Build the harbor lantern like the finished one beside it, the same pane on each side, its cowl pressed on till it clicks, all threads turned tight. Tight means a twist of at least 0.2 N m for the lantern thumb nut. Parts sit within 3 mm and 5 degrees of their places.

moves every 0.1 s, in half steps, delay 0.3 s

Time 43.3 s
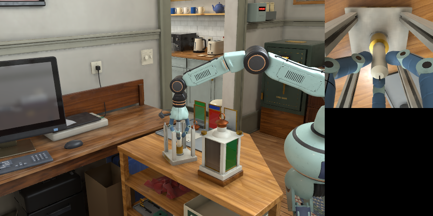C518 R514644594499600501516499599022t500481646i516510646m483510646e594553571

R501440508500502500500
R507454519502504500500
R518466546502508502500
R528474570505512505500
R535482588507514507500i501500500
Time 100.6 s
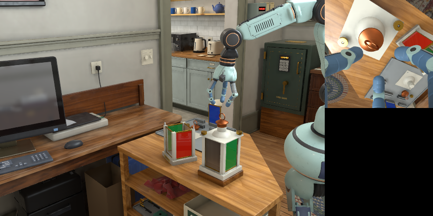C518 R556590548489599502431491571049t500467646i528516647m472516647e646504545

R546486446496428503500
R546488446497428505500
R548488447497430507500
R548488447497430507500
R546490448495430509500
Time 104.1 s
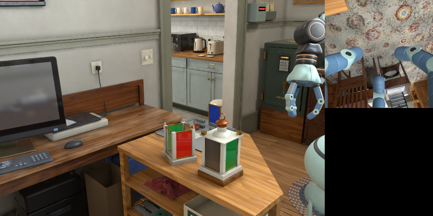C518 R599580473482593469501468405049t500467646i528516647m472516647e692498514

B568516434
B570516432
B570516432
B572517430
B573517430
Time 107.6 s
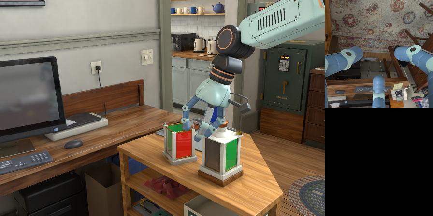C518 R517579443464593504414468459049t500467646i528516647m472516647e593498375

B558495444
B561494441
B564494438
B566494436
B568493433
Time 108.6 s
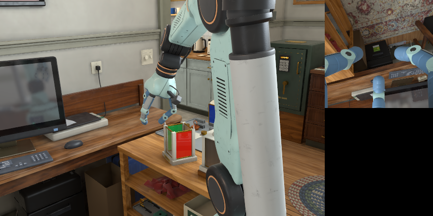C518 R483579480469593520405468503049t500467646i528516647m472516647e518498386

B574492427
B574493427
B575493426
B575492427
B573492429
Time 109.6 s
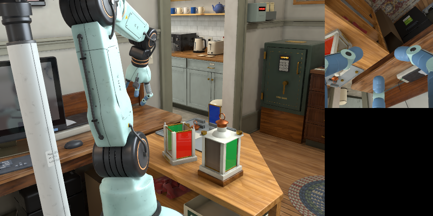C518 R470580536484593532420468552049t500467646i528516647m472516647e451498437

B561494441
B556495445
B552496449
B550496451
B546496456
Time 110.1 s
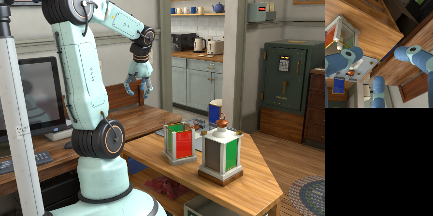C518 R473580561492593535434469568049t500467646i528516647m472516647e433498468

B542497459
B537498463
B533498467
B529498472
B524499477
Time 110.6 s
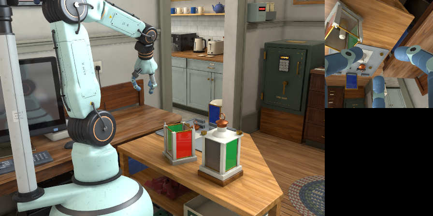C518 R480580577498593536446469578049t500467646i528516647m472516647e424498492

B519499481
B514499486
B510500491
hold
hold
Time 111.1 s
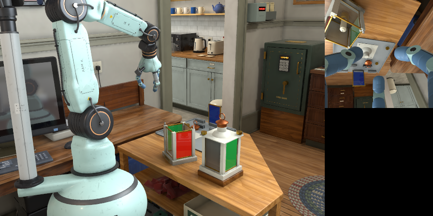C518 R483580584501593536453469582049t500467646i528516647m472516647e422498504

hold
hold
hold
hold
B502496500
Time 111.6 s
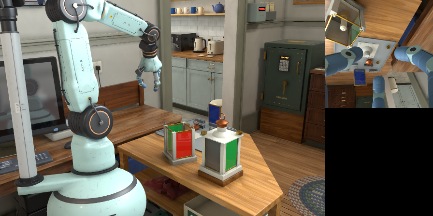C518 R484580585501593536453468583049t500467646i528516647m472516647e421498506

B506489500
B510481500
B514474500
B516471500
B515472500
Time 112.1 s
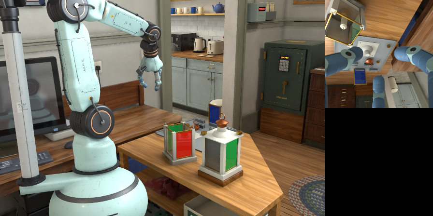C518 R487579588501593536453468583049t500467646i528516647m472516647e425498509

B512477500
B509483500
B504492500
hold
hold
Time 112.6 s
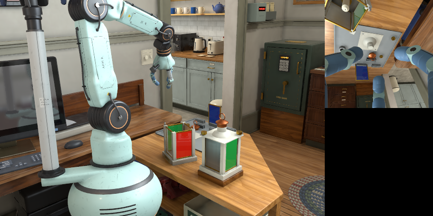C518 R499580597501593536453469583049t500467646i528516647m472516647e435498518

hold
hold
hold
hold
hold
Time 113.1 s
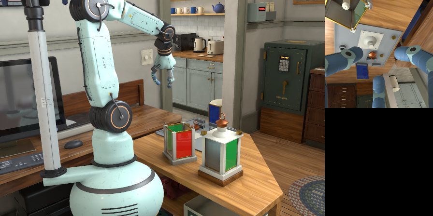C518 R499580598501593536453469583049t500467646i528516647m472516647e437498519

R506512509t500501500
R512526522498498498500
R519542539494496499500
R525554551492496499500
R530566560492494499500
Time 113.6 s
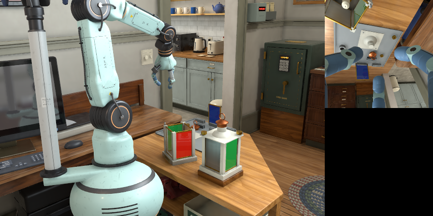C518 R501582600501593535453469583048t500468646i528516647m472516647e439498521

R533574567489492498500
R534576569489492496500
R534574569489492496500
R534574569488490498500
R534576569488490498500
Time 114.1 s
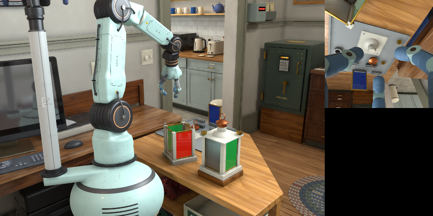C518 R508598614500596527448477582048t500468646i528516647m472516647e453500536

R535576567488490498500
R533574567488490498500
R534576569488490498500
R534576569488490498500
R536576569490492500500
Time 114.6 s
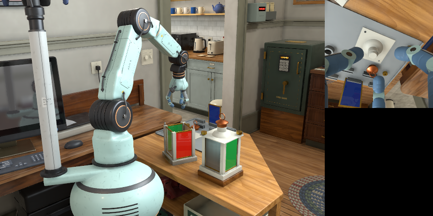C518 R518621634500599513440489579048t500468646i528516647m472516647e472516565

R533572567492492499500
R530568562492494499500
R527560554494496499500
R521544539496496499500
R512530526
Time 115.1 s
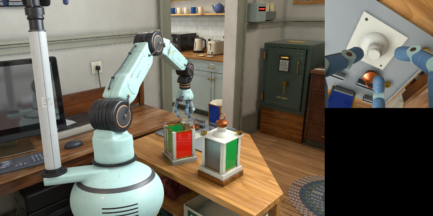C518 R527640652500600502434498575048t500468646i528516647m472516647e484540585

R506512513
R503504504
hold
hold
R502512498
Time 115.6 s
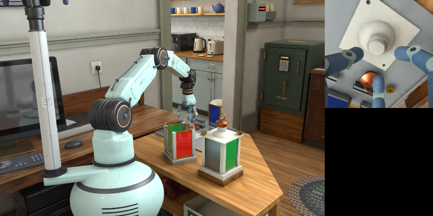C518 R530647658500600500432500574048t500468646i528516647m472516647e487552590

R503528495
R503540495
R502544498
R500542500
R500536500
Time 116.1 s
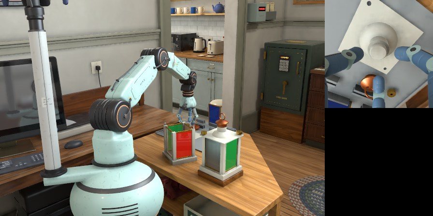C518 R531653657500600500432500574048t500468646i528516647m472516647e488554591

R500530500
R500526500
R500514500
hold
R500500500
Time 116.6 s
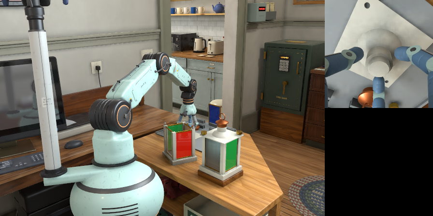C518 R531662657500600500432500574048t500468646i528516647m472516647e489558593

hold
Rt500504501i495497500m505497500
Rt500504501
Rt500505500i495497500m505497500
Rt500506500i495497500m505497500
Rt500506500i495497500m505497500
Rt500501499i499499499m502499499
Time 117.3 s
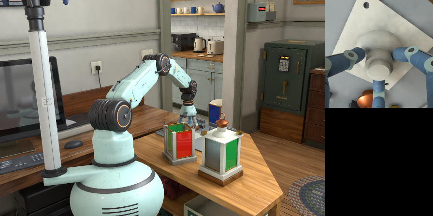C518 R531663657500600500432500574041t500471647i525514647m475514647e489559593

Rt500514493i482489490m519489490
Rt500528485i466481477m534481476
Rt500536477i458476464m542476463
hold
hold
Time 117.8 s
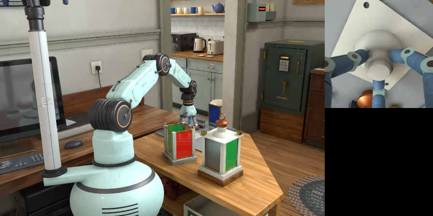C518 R531663657500600500432500574031t500477646i521512646m480512646e489559593

Rt500534479
Rt500533479
R500496500
hold
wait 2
R500482500
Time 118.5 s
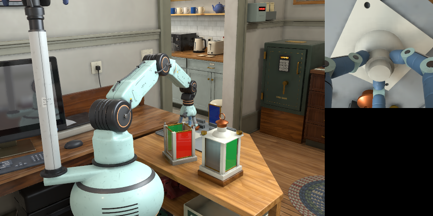C518 R531663657500600500432500574031t500478645i520512646m480512646e489559593

R500468500
R499460496500508500500
R499454492500518500500
R496444487500534500500
R494436479500550500500
R493432473500562500500
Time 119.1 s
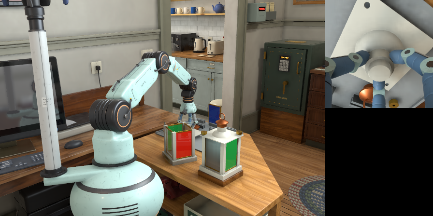C518 R531656657500600500436500576031t500478645i520512646m480512646e488554591

R493432469500568500500
R493436469500572500500
R492440467500572500500
R492444467498570502500
R492444465498570502500
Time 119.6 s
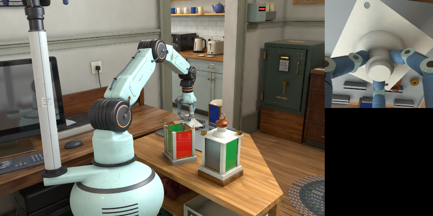C518 R529639650501600500483500599031t500478645i520512646m480512646e484539584

R492446463500572500500
R490446461500572500500
R489446455500572500500
R490448451500570500500
R489452447500566500500
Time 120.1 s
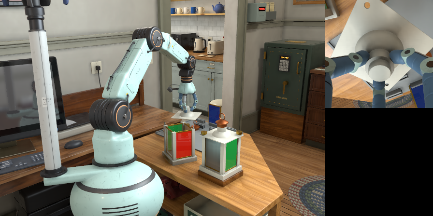C518 R527625641500600500548500588031t500478645i520513646m480512646e480526575

R487460447498556500500
R489476455498540500500
R493494469500524500500
R497500484500512500500
hold
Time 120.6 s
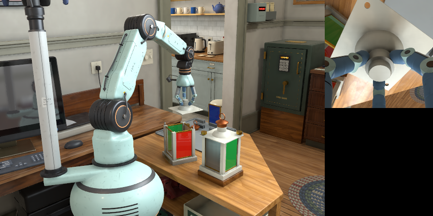C518 R524613629500600500587500550031t500478645i520513646m480512646e475517565

Rt500533480i459475464m542477464
hold
hold
hold
hold
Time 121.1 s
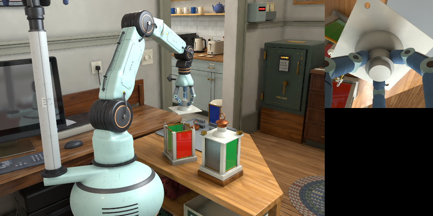C518 R523613624500600500592500539031t500478645i521512646m480512646e473514563

R498500498
hold
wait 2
R496498488
R492500475
R489500459
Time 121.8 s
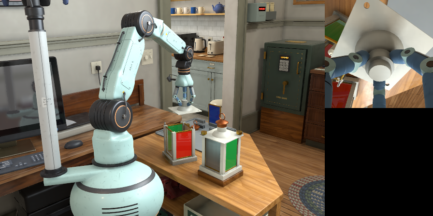C518 R523613624500600500592500540031t500478645i521512646m480512646e473514563

R486500450
R482500442
R480500440
R480500440
R482500440500500500500
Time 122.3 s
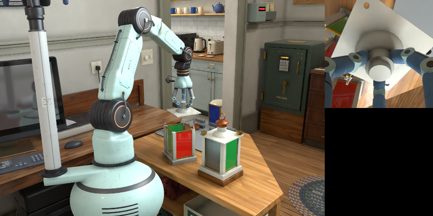C518 R520614615500600500592500540031t500478645i521512646m480512646e469509556

R482500442
R483502446
R487508458
R491514473500500500500i458476463
R495520485
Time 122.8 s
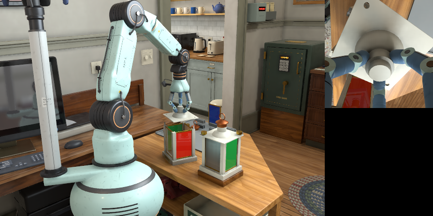C518 R515614599501600501592499540031t500478645i521512646m480512646e463504546

R499518494
R500512498
hold
hold
hold
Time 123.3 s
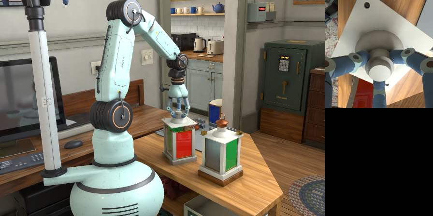C518 R514619593501600501592499540031t500478645i521512646m480512646e463504546

R500498502
R501500504
R500504502
R500508500
R498512500
R498512500
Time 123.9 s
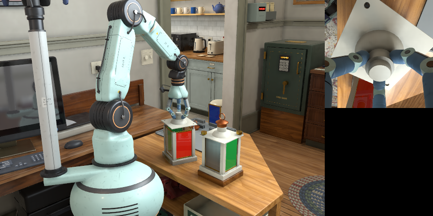C518 R514620594501600501592499540031t500478645i521512646m480512646e463504546

hold
hold
hold
R500504500
R500508500
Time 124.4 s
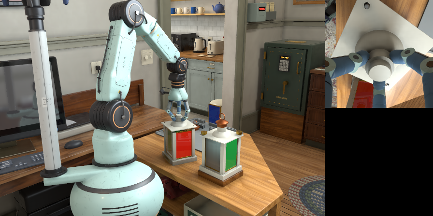C518 R513622594501600501592499540031t500478645i521512646m480512646e464504547

R500510502
R500510500t500525486i465480475m534481475
R498506500t500509496i487492494m513493494
Rt500499500i501500500m499500500
Rt500497500i503501500m498501500
Rt500496500i503502500m497502500
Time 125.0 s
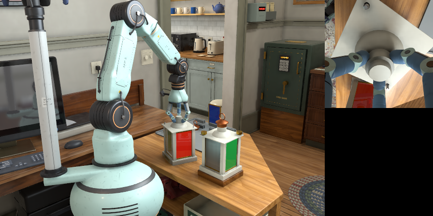C518 R514625594500600501592499540031t500477645i521513646m480512646e465505549

hold
Rt500499500
hold
R502498500t500499500i501500500m498501500
R502484500t500498501i502500500
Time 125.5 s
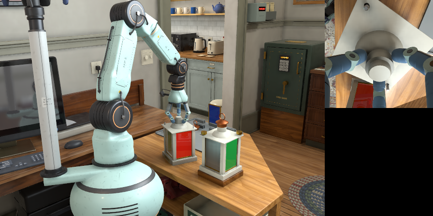C518 R513625594501600501592499540040t500473646i524515646m476514646e465505549

R500468500t500503501i497498500m503498500
R498462500500498500500t500508498i489493496m512493496
R499462506502494500500t500503500i497498500m503498500
R496468523502486500500t500512496i486492494m514491494
R491480542504476497500t500499501i501501501m499500501
R484498565507460495500t500497501i504502502m496502502
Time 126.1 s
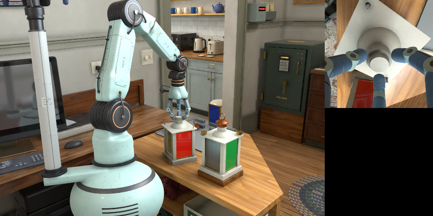C518 R513618594501600501591499541029t500477645i519511645m481511645e462503545

R479512581509446494500
R478522585511438492500t500497501
R479528582513434490500
R480532578510432488500
R482532576510432486500
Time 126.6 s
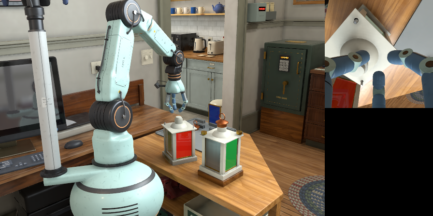C518 R510616609503600507572493569031t500476646i521512646m480512646e462505550

R481534572512432486500
R481534570512432484500
R482536566509434480500
R483540568509434478500
R483542570509436478500
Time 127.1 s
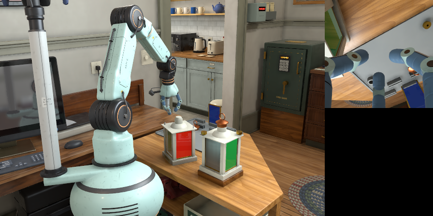C518 R505625630507598520516480597033t500476646i521512646m479512647e464511561

R481546570508436476500
R481550570508436474500
R481556570506438475500
R484556563504448477500
R488552553505460481500
